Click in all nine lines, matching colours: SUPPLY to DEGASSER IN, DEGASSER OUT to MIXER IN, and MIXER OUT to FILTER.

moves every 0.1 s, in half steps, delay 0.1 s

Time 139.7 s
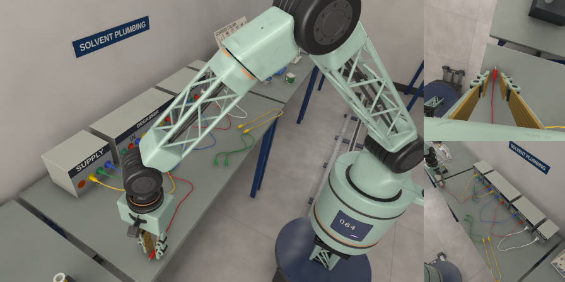C540 R464701359500600500409500541030e546536386

hold
hold
R500500500500500500470
hold
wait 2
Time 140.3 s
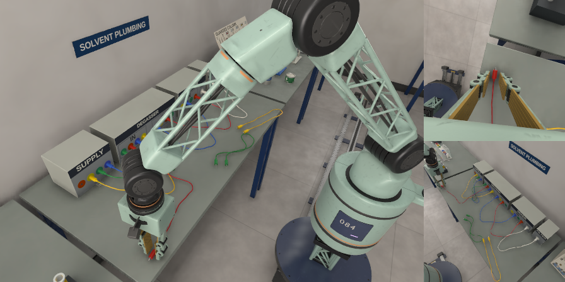C540 R464701359500600500409500541026e546536386

hold
hold
hold
hold
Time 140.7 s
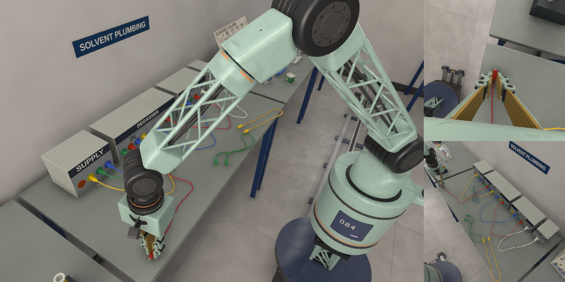C540 R464701359500600500409500541012e546536386

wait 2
R500494500
R500484500
R500462500
R498442501
R491432509500508500500
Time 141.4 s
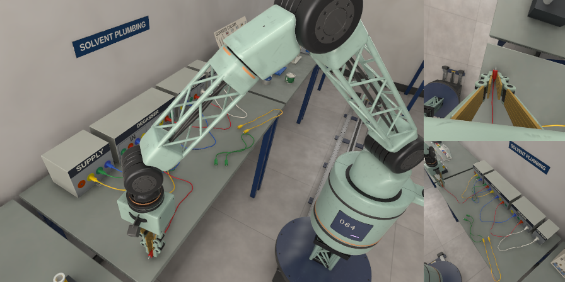C540 R464695359499600500409499541012e549532387

R480438518501520497500
R459456535501536497500
R439478549499550498500
R427494561500562500500
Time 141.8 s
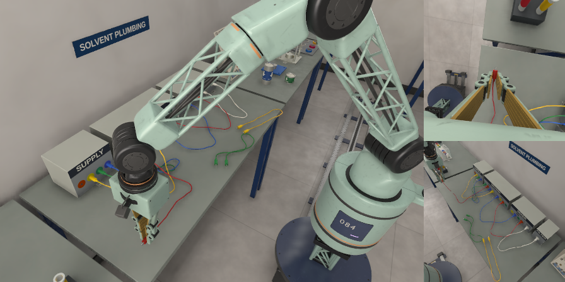C540 R457683364500600500419500559012e548531392

R422500565501566502500
R420502566501568502500
R419504567501568502500
R420502564502568504500
